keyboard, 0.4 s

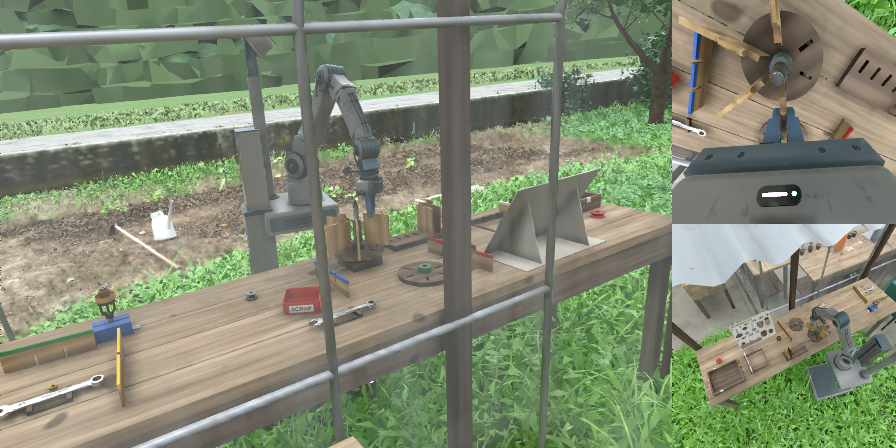R 80 469 1629, -1 100 0, 51 0 86, 7. Base. Camera 1464, -3 29 96, 100 9 0

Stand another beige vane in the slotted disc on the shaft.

> f12 x7
